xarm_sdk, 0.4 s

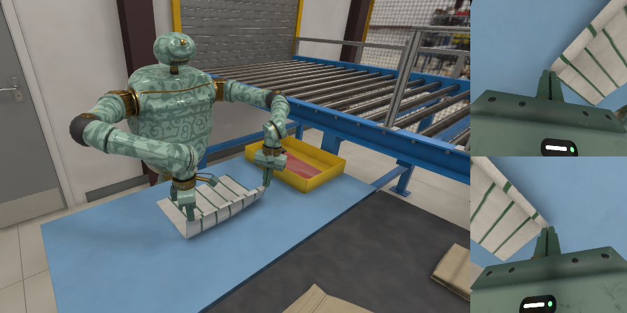R 586 -219 107, 2 8 -100, 87 -49 -3, 2. L 589 103 107, 1 -9 -100, -88 -47 3, 2. Base. Camera 1167 -523 655, -69 56 -46, 62 78 3
right.set_servo_cartesian([585.6, -219.5, 107.4, -178.5, -4.6, 60.8])
right.set_gripper_position(15)
left.set_servo_cartesian([588.8, 103.3, 107.3, 178.2, -5.0, -61.6])
left.set_gripper_position(17)
base.move(0.0, 0.0, 0.0)

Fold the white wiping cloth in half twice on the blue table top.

right.set_servo_cartesian([488.0, -222.6, 171.8, -177.1, -2.6, 91.8])
right.set_gripper_position(37)
left.set_servo_cartesian([494.0, 101.4, 172.8, 176.7, -2.8, -92.6])
left.set_gripper_position(41)
base.move(0.0, 0.1, 0.0)
